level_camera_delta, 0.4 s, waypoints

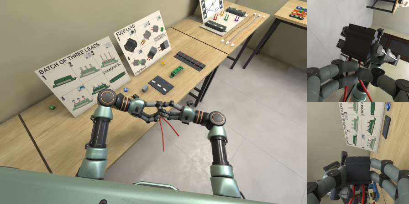R 40 550 348, -95 4 32, 3 100 -4, 33, tips 0 -24 145, 12 27 147, -12 24 146. L 32 540 309, 90 43 -4, 42 -87 25, 0, tips 0 7 130, 12 -7 131, -12 -7 132. Base. Camera 725, 0 82 57, 100 0 0

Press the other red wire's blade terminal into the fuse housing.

R500501496500499500485t500528487i500475492m500479492 L500499510500500500500t500497498i500503498m500506497 B500500500
